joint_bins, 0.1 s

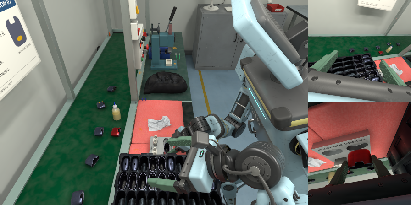R joints 29 -6 -37 118 -25 -93 30, 457 -44 81, 64 -2 -77, 2 100 -1, 61. L joints 85 69 -24 133 75 -76 -145, 478 277 452, 80 -34 -50, -38 -92 1, 110. Torso joints 438. Base. Camera 482 557 864, 5 -77 -64, -100 -5 -2

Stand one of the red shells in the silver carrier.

127 129 128 127 128 130 129 134 128 128 128 128 128 128 128 255 128 128 128 128
